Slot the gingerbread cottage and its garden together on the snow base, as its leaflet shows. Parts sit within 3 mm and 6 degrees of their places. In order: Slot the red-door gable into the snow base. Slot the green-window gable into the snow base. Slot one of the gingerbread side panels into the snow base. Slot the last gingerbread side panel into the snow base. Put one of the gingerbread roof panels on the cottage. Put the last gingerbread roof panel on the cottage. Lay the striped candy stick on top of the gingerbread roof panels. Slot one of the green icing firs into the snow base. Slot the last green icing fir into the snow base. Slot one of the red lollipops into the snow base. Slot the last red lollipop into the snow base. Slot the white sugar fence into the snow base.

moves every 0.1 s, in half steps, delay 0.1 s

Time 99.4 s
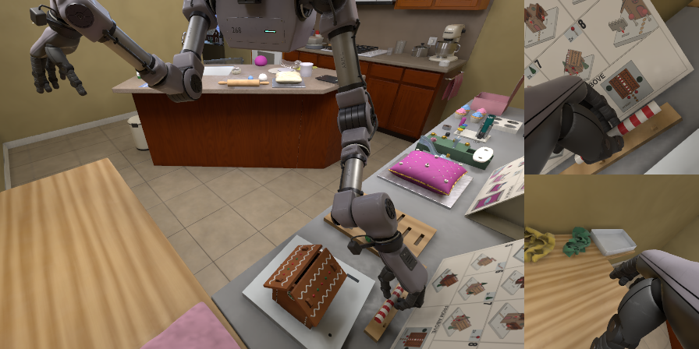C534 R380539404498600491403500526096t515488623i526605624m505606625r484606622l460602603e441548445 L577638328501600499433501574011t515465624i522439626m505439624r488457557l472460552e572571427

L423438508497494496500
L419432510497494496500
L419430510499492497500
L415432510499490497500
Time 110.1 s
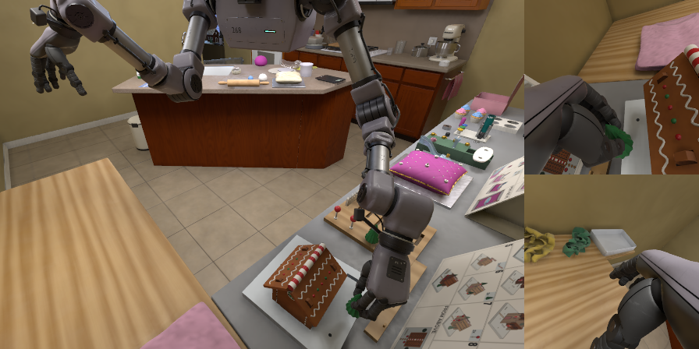C534 R380539404498600491403500526096t515488623i526605624m505606625r484606622l460602603e442548445 L551629320475597505528502596014t515469624i521442625m505439626r488457556l472460550e583564421

L440506460500524500500
L462512474498516499500
L480520487499510497500
L493514496
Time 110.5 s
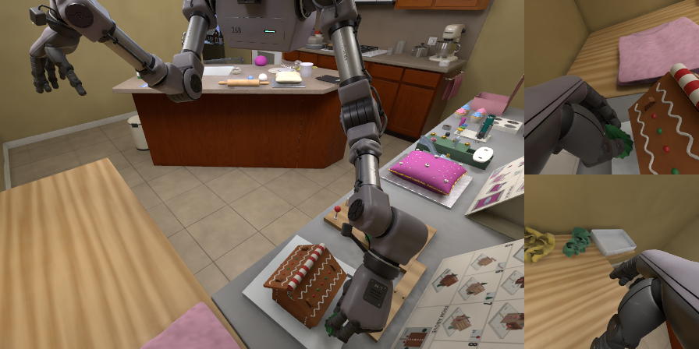C534 R380539404498600491403500526096t515488623i526605624m505606625r484606622l460602603e442548445 L540631313476597509543502590014t515469624i521442625m505439626r488457556l472460550e568561407

hold
L502500501500500500500
hold
hold
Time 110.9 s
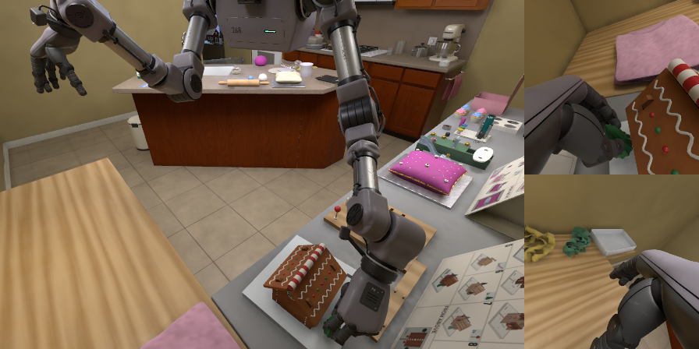C534 R380539404498600491403500526096t515488623i526605624m505606625r484606622l460602603e442548445 L539632313477597510545502590014t515469624i521442625m505439626r488457556l472460550e565561406

L502502501497500501500
L502504501t502484495m500511495
L500508500497500501500
L499508497
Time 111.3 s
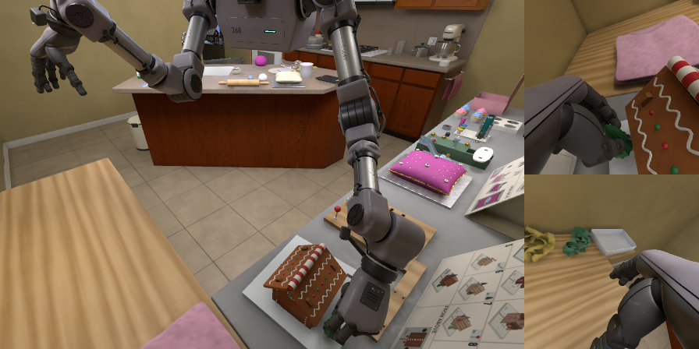C534 R380539404498600491403500526096t515488623i526605624m505606625r484606622l460602603e441548445 L539633313477597509545503589014t515469624i521442625m505439626r488457556l472460550e566561406

L500510500
L500510500
hold
hold
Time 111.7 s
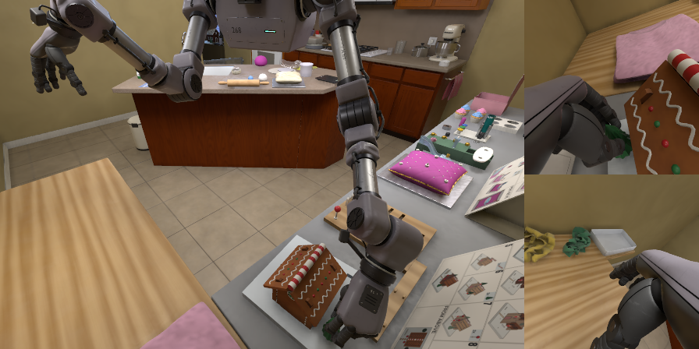C534 R380539404498600491403500526096t515488623i526605624m505606625r484606622l460602603e441548445 L539635313476597508545504589014t515469624i521442625m505439625r488457556l472460550e565560405

hold
L502506501
L500510500
L500508500
L500506500t501487496i500506498m500508496
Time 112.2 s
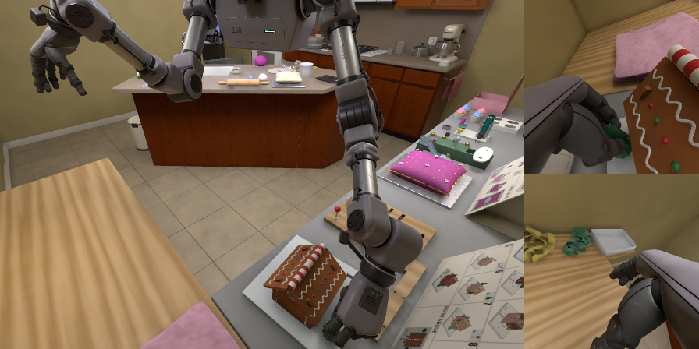C534 R380539404498600491403500526096t515488623i526605624m505606625r484606622l460602603e442548445 L539636313476597508545504589014t515469624i521442625m505439625r488457556l472460550e564560405

Lt500496499i500502499m500503499
Lt500501500i500499500m500499500
hold
Li500499500m500499500
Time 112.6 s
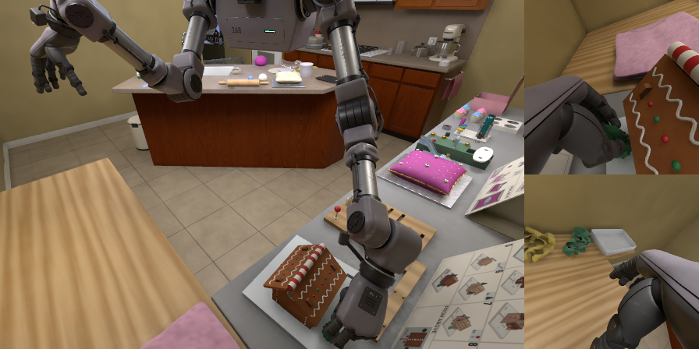C534 R380539404498600491403500526096t515488623i526605624m505606625r484606622l460602603e442548445 L539637313476597508545504589016t515471624i522441625m505438626r488457556l472460550e564560404

Lt500501500i500499500m500499500
Lt500503500i500497500m500497500
Lt500507500i501491500m500492500r500501503l500501502
Lt500507500i501491500r500502506l501502505
Lt500504500r500503507l501502506
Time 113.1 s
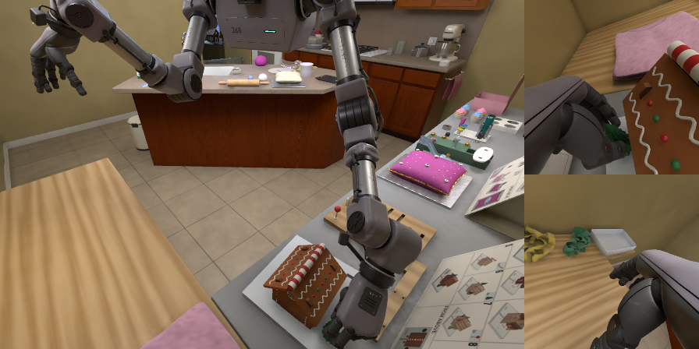C534 R380539404498600491403500526096t515488623i526605624m505606625r484606622l460602603e442548445 L539637313476597508545504589023t515474624i522437625m505434626r488458556l472460551e564560404

Lt500500501r500501506l500502506
Lt500499500m500500499r500500504l500501504
Lr500500503
Lm500501500
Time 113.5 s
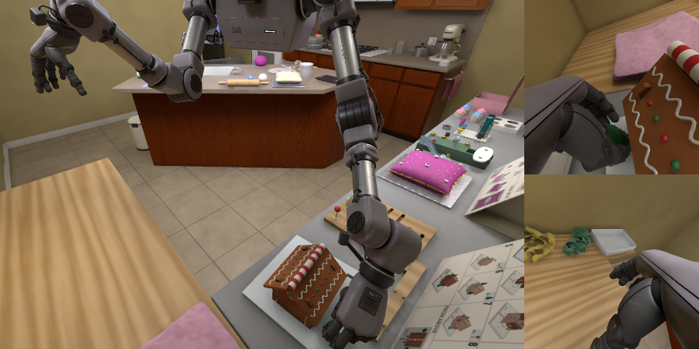C534 R380539404498600491403500526096t515488623i526605624m505606625r484606622l460602603e441548445 L539637313476597508545504589032t515477625i523430625m505429625r489460564l473463558e564560404

Ll500500501
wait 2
L500482500
L502460501
L512440511497500494500
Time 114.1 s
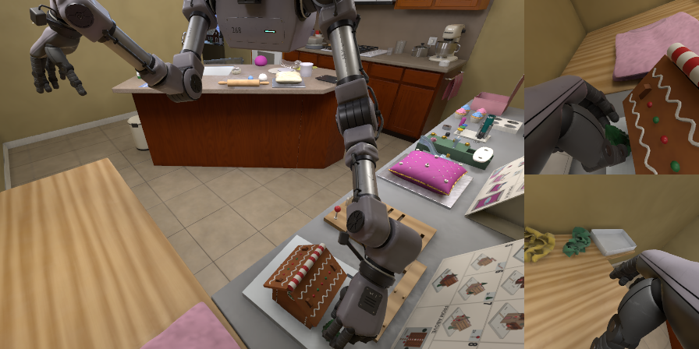C534 R380539404498600491403500526096t515488623i526605624m505606625r484606622l460602603e441548445 L539636313476597508544504589031t515477624i523430625m505430625r489460566l473463559e564560405

L524428527493500487500t500502500i500498500m500497500
L537444552492500482500t500503500i500497500
L550464571491500479500m500497500
L554486584491500479500
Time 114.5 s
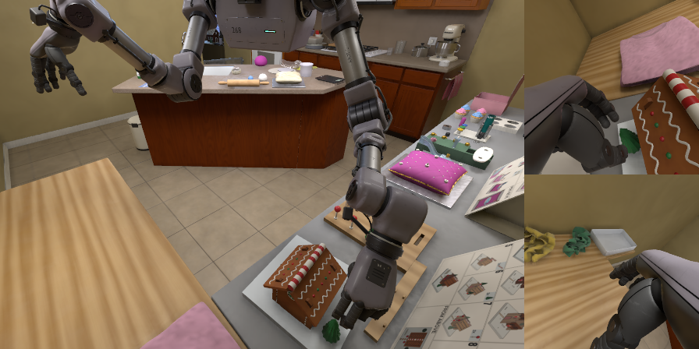C534 R380539404498600491403500526096t515488623i526605624m505606625r484606622l460602603e441548445 L544622318485599503545504589035t515478624i523429625m505428625r489460566l473463559e577564417

L552500588492502482500
L551508590494502483500
L553510591494502481500
L555510592493500480500
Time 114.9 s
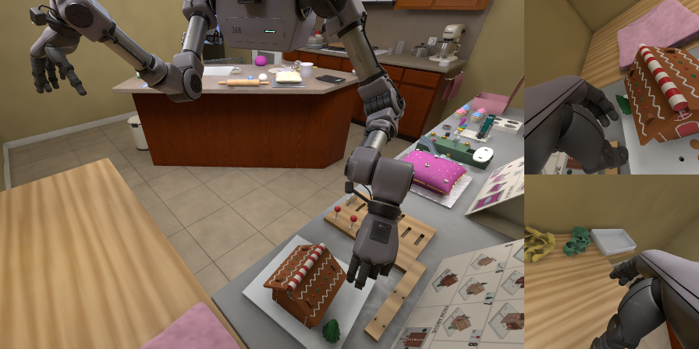C534 R380539404498600491403500526096t515488623i526605624m505606625r484606622l460602603e441548445 L556621336500600497546503589037t515480624i523427625m505427625r489460566l473463559e595563435

L555510592493500480500
L554510589493502480500
L554510589491502479500
L553510586491500479500
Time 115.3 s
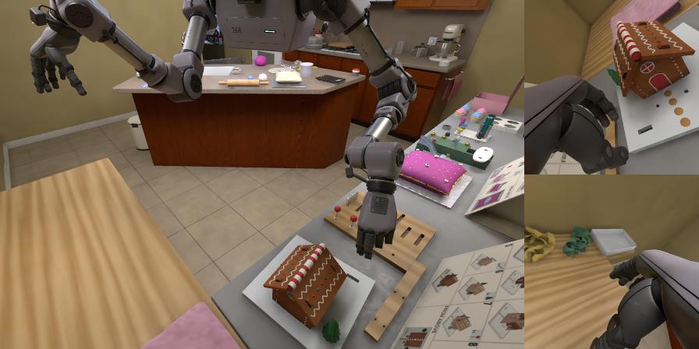C534 R380539404498600491403500526096t515488623i526605624m505606625r484606622l460602603e441548445 L569622356515598490546501589037t515480624i523427625m505427625r489460566l473463559e610555452

L554510584491500479500
L551510578493502480500
L542512564494502483500
L527516542495500488500
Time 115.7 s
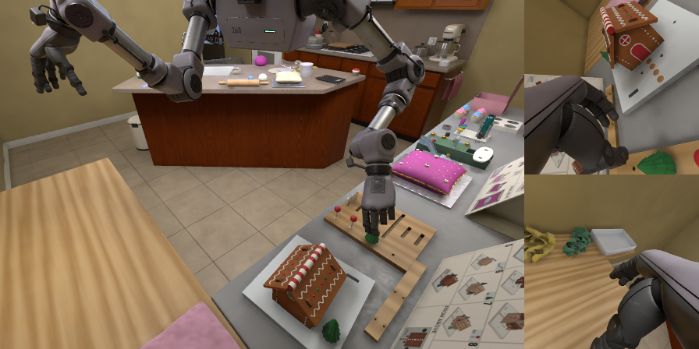C534 R380539404498600491403500526096t515488623i526605624m505606625r484606622l460602603e441548445 L580624374530594484547500588037t515480624i523427625m505427625r489460566l473463559e618545465

L515520522498500492500
L507514508
hold
L502500501
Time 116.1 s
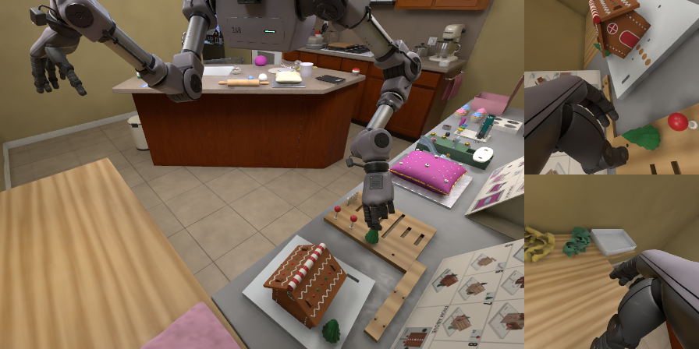C534 R380539404498600491403500526096t515488623i526605624m505606625r484606622l460602603e441548445 L585627380536591481547500588037t515480624i523427625m505427625r489460566l473463559e618544470

hold
L500502500
L500516500
L500532500500498500500
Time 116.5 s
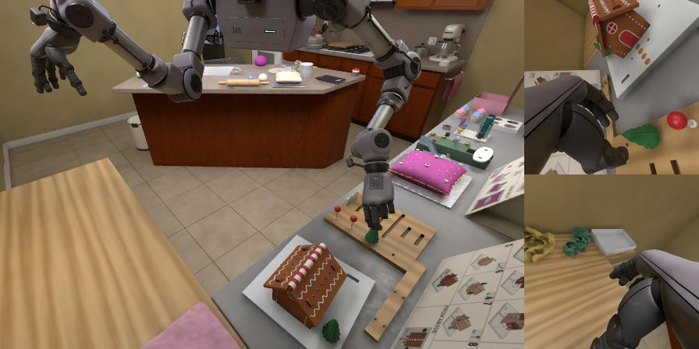C534 R380539404498600491403500526096t515488623i526605624m505606625r484606622l460602603e442548445 L585627380536591481547500588037t515480624i523427625m505427625r489460566l473463559e618544470

L499540502
L500542500
L500532500
L498520499
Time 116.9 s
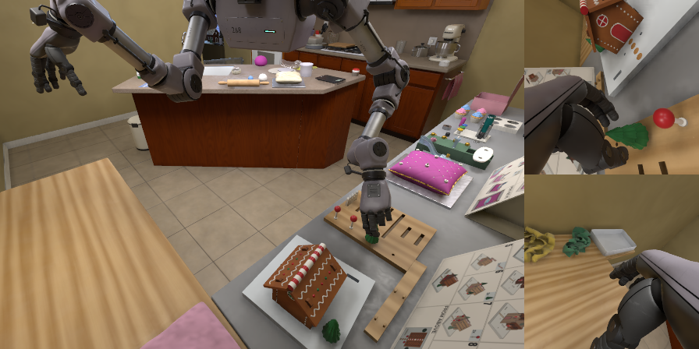C534 R380539404498600491403500526096t515488623i526605624m505606625r484606622l460602603e442548445 L585635380536591482547499588037t515480624i523427625m505427625r489460566l473463559e611551473

L500510500
hold
hold
Lt500498500i500501500m500502500
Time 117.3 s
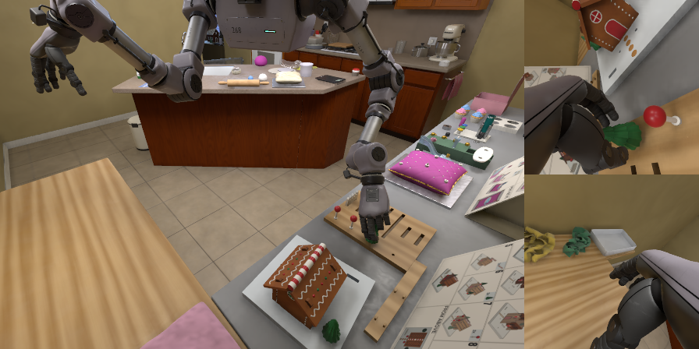C534 R380539404498600491403500526096t515488623i526605624m505606625r484606622l460602603e442548445 L585638380536591481547500588037t515480624i523427625m505427625r489460566l473463559e609553474

Lt500495500i500504500m500505500
Lm500505500
Lt500496500i500504500m500505500
Lt500496500i500504500m500505500
Li500504500m500505500
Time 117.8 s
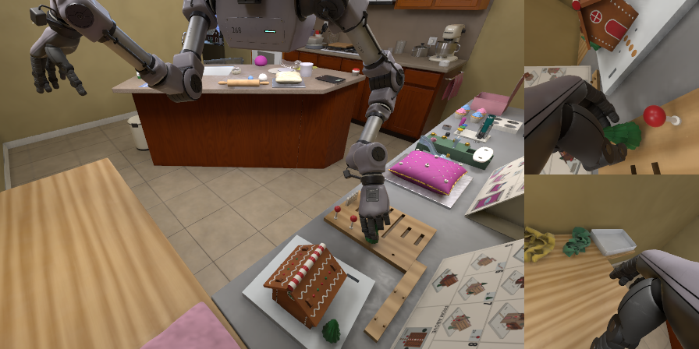C534 R380539404498600491403500526096t515488623i526605624m505606625r484606622l460602603e442548445 L585638380536591481547500588028t515475624i522431625m505432626r489460566l473463559e609553474

Lt500497500i500504500m500506500
Lt500496500i500504500m500506500
Lt500496500i500504500m500506500
Lt500501500i500504500m500503499
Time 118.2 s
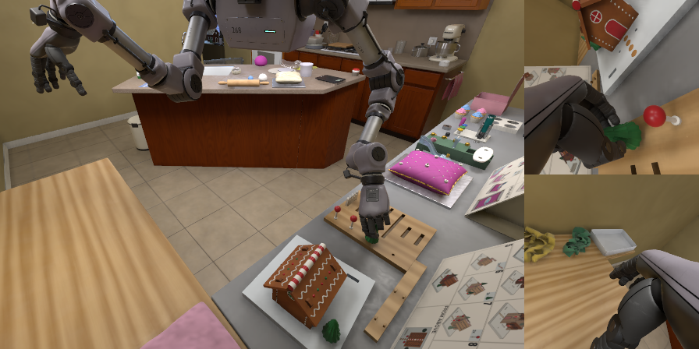C534 R380539404498600491403500526096t515488623i526605624m505606625r484606622l460602603e441548445 L585638380536591481547500588019t515472624i522436625m505439626r489460566l473463559e609553474

Lt500497499i500501500
Lt501489497i500503499m500505497r500500498l500500498
L500500500t502481495i500505498m500507497r500500497
L500492500t502481494i499508497m500508496l500500497
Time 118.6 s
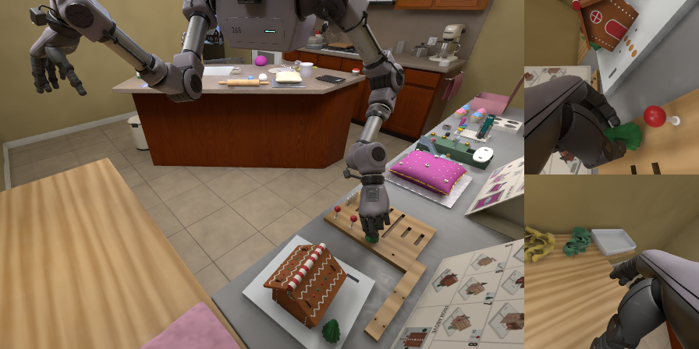C534 R380539404498600491403500526096t515488623i526605624m505606625r484606622l460602603e441548445 L585638380536591481547500588017t515471624i522437625m505441625r489460566l473463559e609553474

L500482500i499509497m500510496r500500497
L500470500r500500497l500500498
L500466500t501483495l500500498
L500478500r500500497l500500498
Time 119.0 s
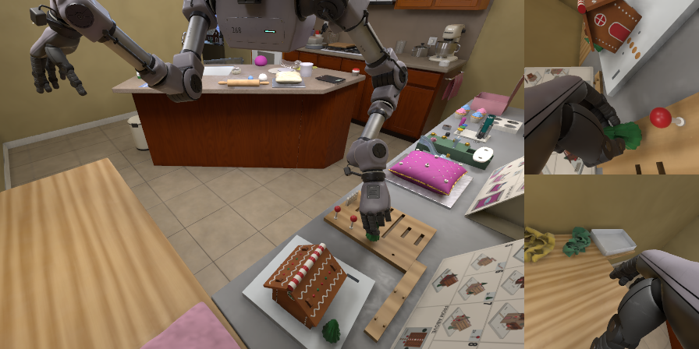C534 R380539404498600491403500526096t515488623i526605624m505606625r484606622l460602603e441548445 L585634380536592481547500588014t516469624i522437625m505440625r489460562l473463556e612551473

hold
Lr500499497l500499498
hold
L498500499
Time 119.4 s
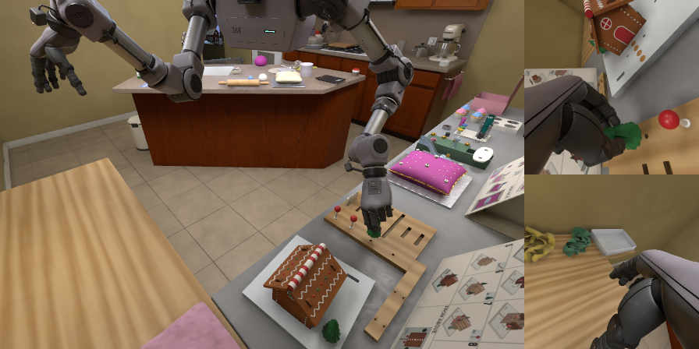C534 R380539404498600491403500526096t515488623i526605624m505606625r484606622l460602603e441548445 L585631380536591481547500588014t516469624i522437625m505441626r488460558l473462554e614548472

L486494497500504500500r500499499l500499498
L468490492500510500500
L443490487500514500500
L422492484502516501500r500499499l500499499
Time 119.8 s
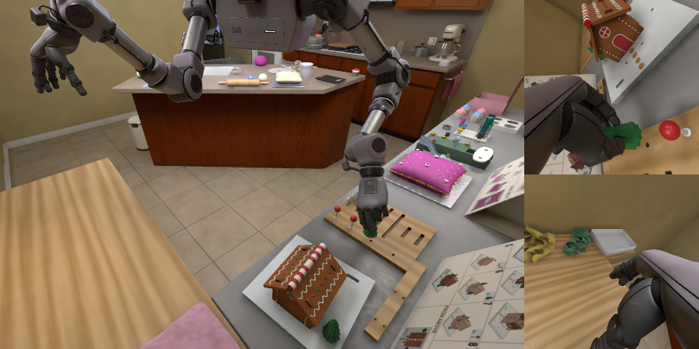C534 R380539404498600491403500526096t515488623i526605624m505606625r484606622l460602603e442548445 L580630379535591480551499586014t516469624i522437625m505441626r488458557l473461551e612550473

L407494483502518501500
L404494484500520500500
L403494485500520500500
L400496486502518501500
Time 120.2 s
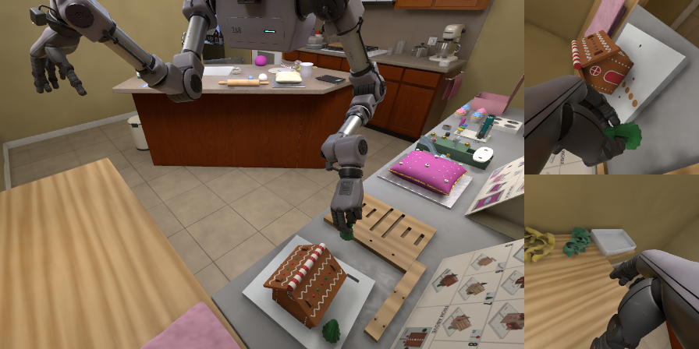C534 R380539404498600491403500526096t515488623i526605624m505606625r484606622l460602603e442548445 L560629375532592476562499578014t516468624i522438625m505441626r488458556l472460551e597563475

L401496489502518501500
L403496490501518503500
L400498491501518503500
L402500487502516501500
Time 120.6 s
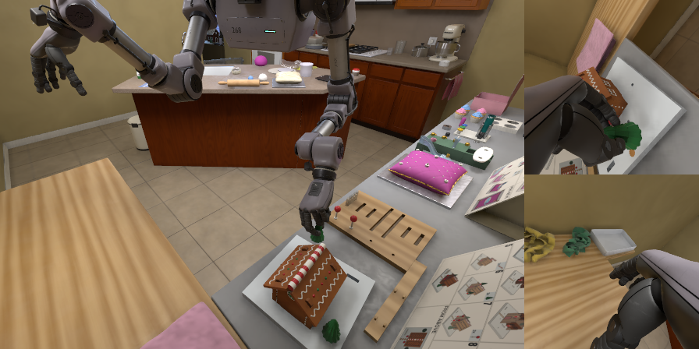C534 R380539404498600491403500526096t515488623i526605624m505606625r484606622l460602603e442548445 L538628373527592472572499569014t516468624i522438625m505441626r488458556l472460551e574573476

L408506477502518501500t500484494r500499500
L416510463501522503500
L439512453499522502500
L461512451500518500500
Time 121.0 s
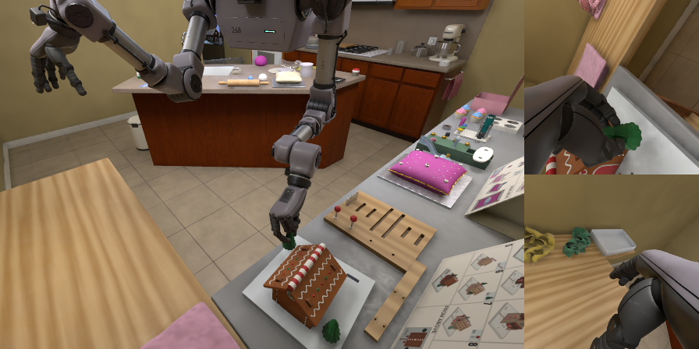C534 R380539404498600491403500526096t515488623i526605624m505606625r484606622l460602603e442548445 L518630366522592469582500558014t515469624i522438625m505440626r488457556l472460551e555578471

L481514460500512500500
L496514470499508502500
L503508486
L503502495
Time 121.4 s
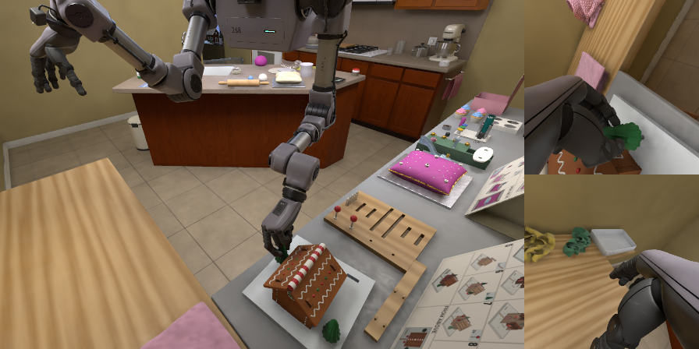C534 R380539404498600491403500526096t515488623i526605624m505606625r484606622l460602603e442548445 L515633359520592467586500550014t515469624i522438625m505440626r488457556l472460551e552579461

hold
hold
L500502500501500503500
L500504500
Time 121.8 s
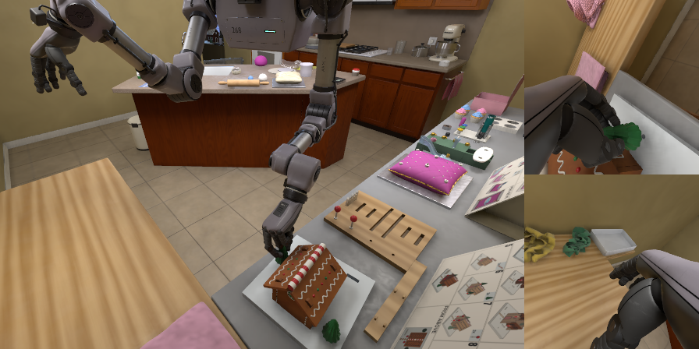C534 R380539404498600491403500526096t515488623i526605624m505606625r484606622l460602603e442548445 L515633358519592467586500550014t515469624i522438625m505440626r488457556l472460551e553579460

L502508501
L500510500
L500510500
L500508500499500502500
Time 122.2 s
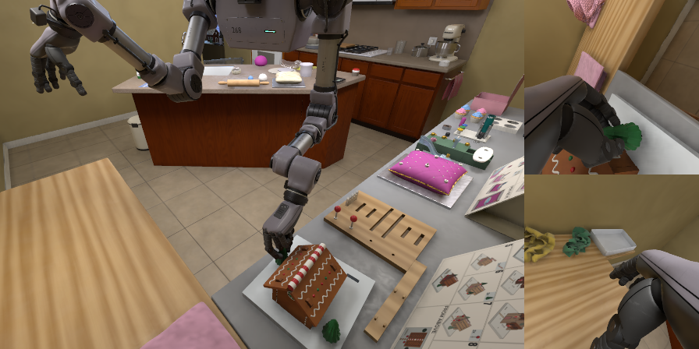C534 R380539404498600491403500526096t515488623i526605624m505606625r484606622l460602603e441548445 L515635358518593467586501550014t515469624i522438625m505440626r488457556l472460551e553579460

L500506500
hold
hold
hold
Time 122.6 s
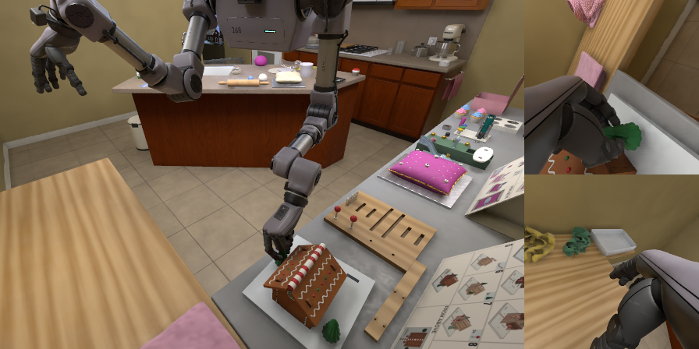C534 R380539404498600491403500526096t515488623i526605624m505606625r484606622l460602603e441548445 L515636358518593467586502550014t515469624i522438625m505440626r488457556l472460551e554579460

L500504500
L500510500
L500510500
L500506500t501488496i500506498m500508496
L500504500t500496499i500502499m500503499
